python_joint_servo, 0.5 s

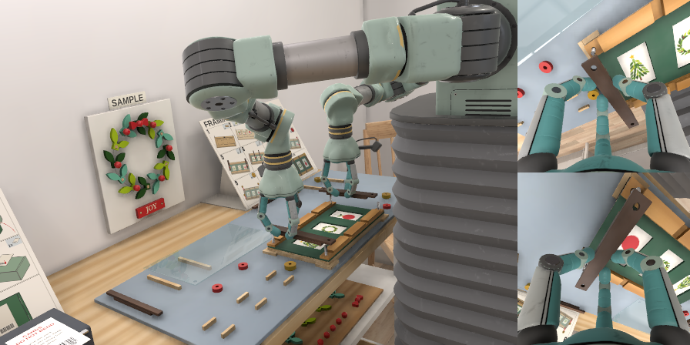R joints 68 26 -89 114 -149 113 139, 401 -78 78, 0 -4 -100, -4 100 -4, 25, tips 0 -23 146, 15 11 146, -16 11 146. L joints 91 43 -120 119 -124 72 -30, 404 197 77, 0 -5 -100, 0 -100 5, 25, tips 0 22 147, 16 -11 145, -15 -11 146. Torso joints 428. Base. Camera -139 964 492, 59 -75 -28, -80 -59 -9
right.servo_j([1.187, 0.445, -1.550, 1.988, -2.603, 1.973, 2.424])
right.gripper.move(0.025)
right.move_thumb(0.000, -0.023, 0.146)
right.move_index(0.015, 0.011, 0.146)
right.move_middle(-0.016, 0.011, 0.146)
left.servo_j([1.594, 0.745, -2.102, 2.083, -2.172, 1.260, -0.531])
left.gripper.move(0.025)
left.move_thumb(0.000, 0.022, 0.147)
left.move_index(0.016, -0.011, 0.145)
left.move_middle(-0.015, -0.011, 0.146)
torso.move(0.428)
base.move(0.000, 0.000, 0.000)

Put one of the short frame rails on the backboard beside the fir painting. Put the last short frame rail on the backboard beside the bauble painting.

right.servo_j([1.174, 0.455, -1.550, 2.007, -2.616, 1.980, 2.466])
right.gripper.move(0.010)
right.move_thumb(0.000, -0.017, 0.144)
right.move_index(0.012, 0.007, 0.144)
right.move_middle(-0.013, 0.006, 0.144)
left.servo_j([1.589, 0.735, -2.100, 2.062, -2.157, 1.260, -0.543])
left.gripper.move(0.010)
left.move_thumb(0.000, 0.015, 0.145)
left.move_index(0.012, -0.007, 0.144)
left.move_middle(-0.012, -0.007, 0.144)
